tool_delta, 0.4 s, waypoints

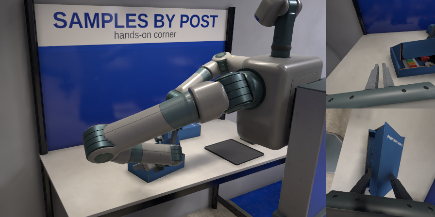R 31 652 1456, -14 98 16, -65 -21 73, 66. L -95 673 1253, -57 54 62, 73 -1 68, 13. Base. Camera 1589, 1 30 95, 100 -3 0

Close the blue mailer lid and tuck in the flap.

R498487524501500501499 L532482511500460500496 B500500500
